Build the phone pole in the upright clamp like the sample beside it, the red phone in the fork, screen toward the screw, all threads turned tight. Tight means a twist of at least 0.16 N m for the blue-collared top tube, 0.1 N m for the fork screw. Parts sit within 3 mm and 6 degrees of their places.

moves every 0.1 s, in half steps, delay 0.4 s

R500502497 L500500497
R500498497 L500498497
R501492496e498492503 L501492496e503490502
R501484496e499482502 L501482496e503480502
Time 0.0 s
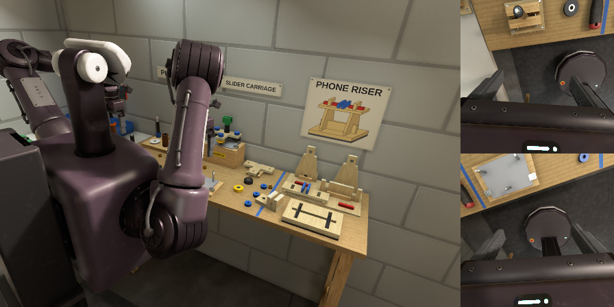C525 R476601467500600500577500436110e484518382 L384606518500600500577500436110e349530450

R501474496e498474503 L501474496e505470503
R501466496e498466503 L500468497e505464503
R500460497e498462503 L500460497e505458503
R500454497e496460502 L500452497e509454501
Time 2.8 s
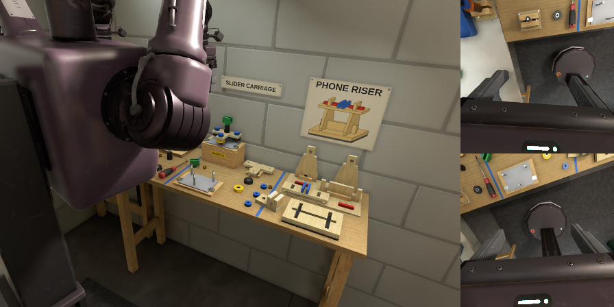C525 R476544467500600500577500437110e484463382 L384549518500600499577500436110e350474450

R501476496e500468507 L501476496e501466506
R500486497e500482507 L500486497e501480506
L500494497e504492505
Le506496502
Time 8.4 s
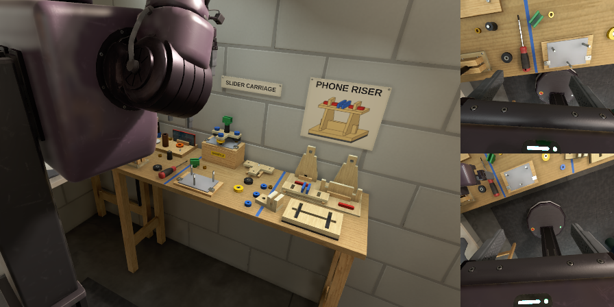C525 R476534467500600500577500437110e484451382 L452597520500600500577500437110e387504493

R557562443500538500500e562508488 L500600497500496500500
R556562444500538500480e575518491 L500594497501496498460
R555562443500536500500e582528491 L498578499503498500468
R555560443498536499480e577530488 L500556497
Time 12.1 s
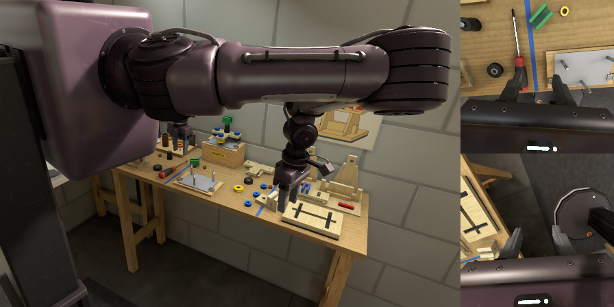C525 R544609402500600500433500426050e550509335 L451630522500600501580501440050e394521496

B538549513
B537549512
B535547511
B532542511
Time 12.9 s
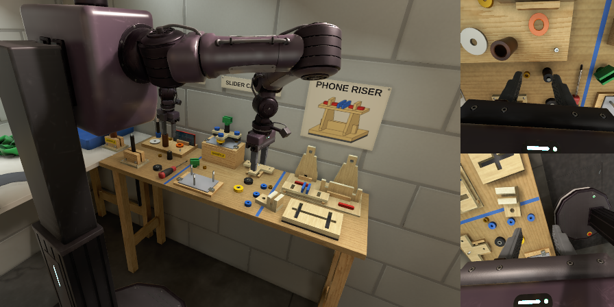C525 R527609462500600500439500421050e539509395 L426631575500600500584500446050e371521544

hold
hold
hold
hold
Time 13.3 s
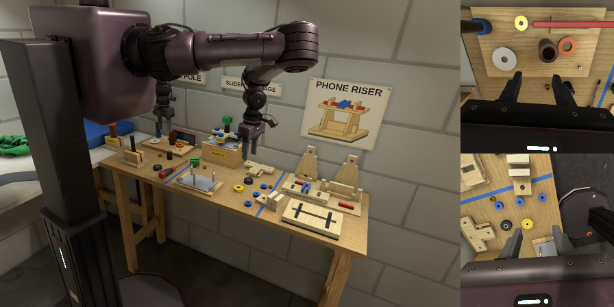C525 R523609475500600499440500420050e536509408 L420631586500600500585500448050e365521554

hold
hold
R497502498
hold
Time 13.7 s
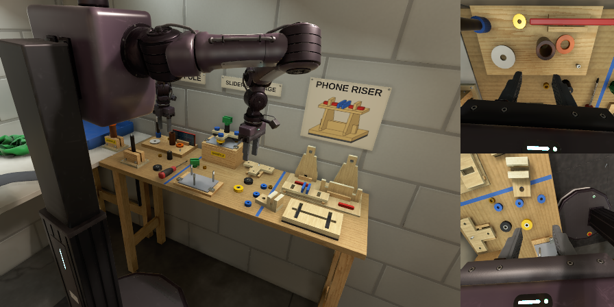C525 R524609473500600500440500420050e536509408 L421630584500600501585501448050e366521554

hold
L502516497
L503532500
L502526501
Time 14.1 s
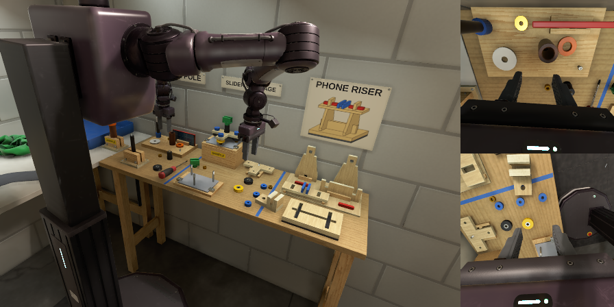C525 R523609474500600500440500420050e536509408 L420631585500600500585500448050e366521554

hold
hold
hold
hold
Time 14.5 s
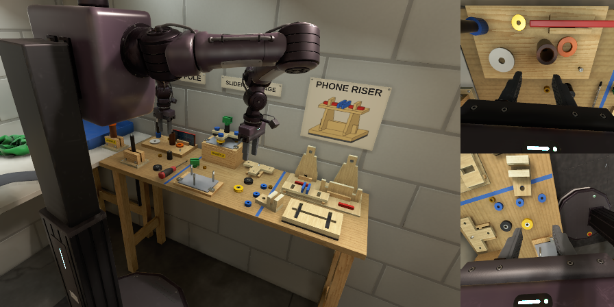C525 R524609474500600500440500420050e536509408 L421635585500600500585500448050e368524554

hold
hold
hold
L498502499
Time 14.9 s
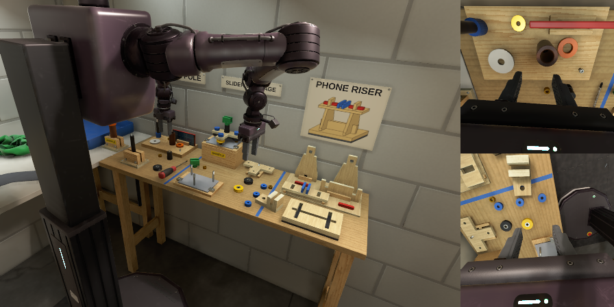C525 R523609474500600500440500420050e536509408 L421635585500600500585500448050e368524554

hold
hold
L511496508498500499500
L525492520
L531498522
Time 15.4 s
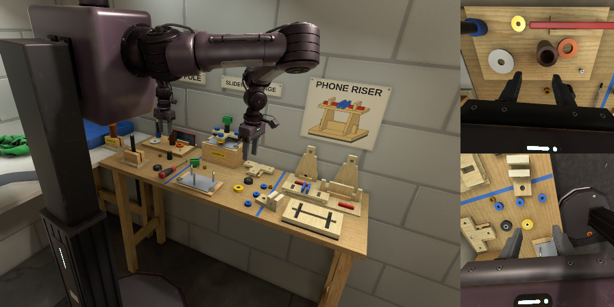C525 R524609474500600500440500420050e536509408 L421635585500600500585500448050e368524554

L527506517
L515506510
hold
L497500498
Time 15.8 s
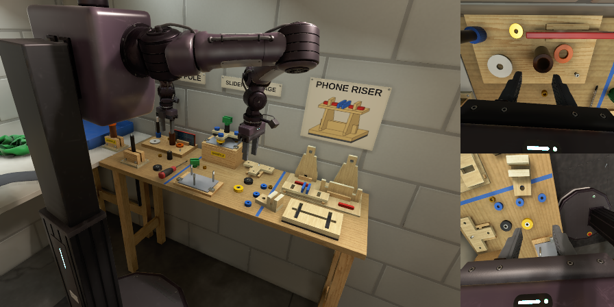C525 R523609474500600500440500420050e536509408 L425634588500600499585500448050e371524554

hold
hold
hold
L499514504
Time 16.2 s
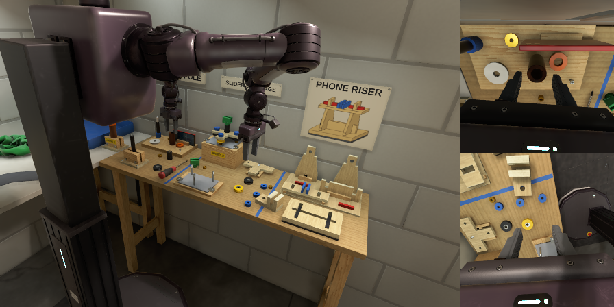C525 R524609474500600500440500420050e536509408 L428635590500600499585500448050e376526553

L501524508
L501530506
L500528500501500498460
L498518499501500498460
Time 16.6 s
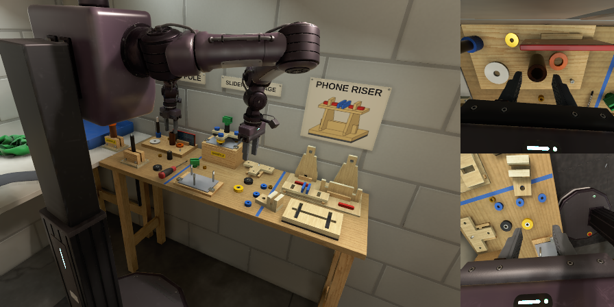C525 R524609474500600500440500420050e536509408 L428635590500600500585500448050e376526553

L497510498500500500460
hold
L498502499502500501461
L498500499
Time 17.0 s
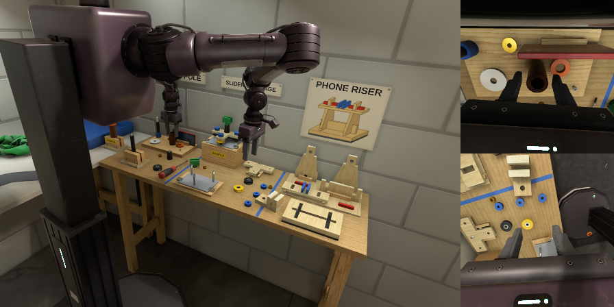C525 R524609474500600500440500420050e536509408 L428641592501600500585499448050e379530552

hold
hold
hold
hold
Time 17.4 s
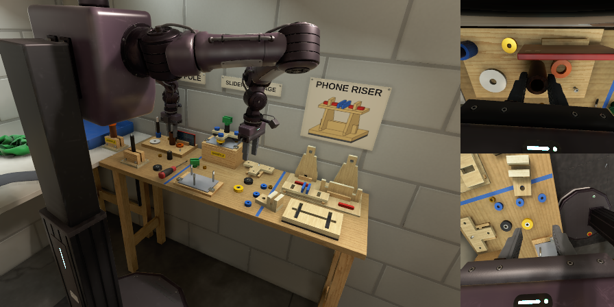C525 R524609474500600500440500420050e536509408 L428642592500600500585500448032e380531552

L498476499
L497450498e488460506
L493428493
L485418482498502499500
L470428459498506499500
L452448437500508500500
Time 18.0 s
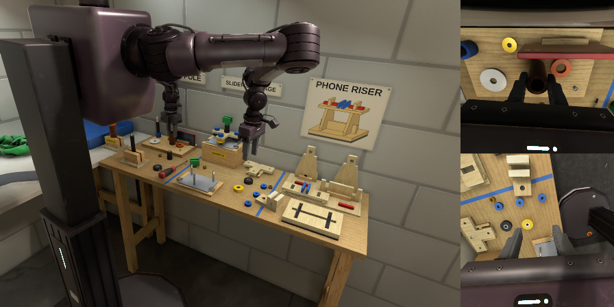C525 R524609474500600500440500420050e536509408 L429638592500600501585500448032e378526553

L444460427500508500500
L442462425497508500500e426472487
L442462425497508500500e429470482
L445462425499508502500
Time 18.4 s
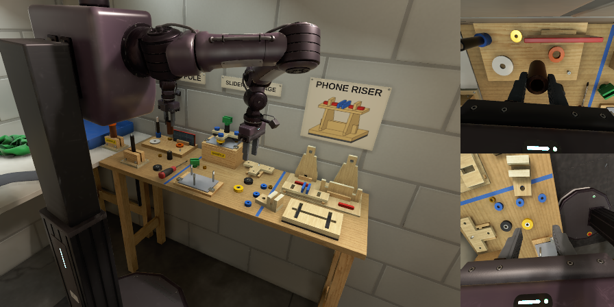C525 R524609474500600500440500420050e536509408 L424622586501600500584500445032e363516554

L445462425500508500500
L445460425500508500500
L444464427499508502500
L448468432499508502500
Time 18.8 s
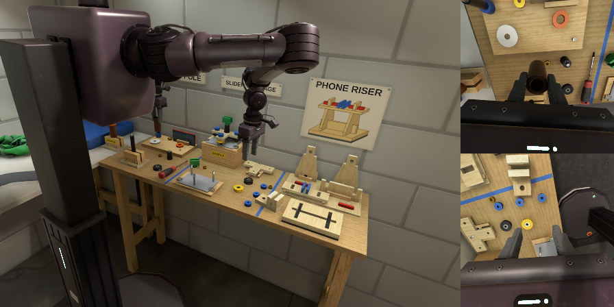C525 R523609474500600500440500420050e536509408 L411613570501600500580500440032e345511550

L459478444
L470486459500504500500
L484496477
hold
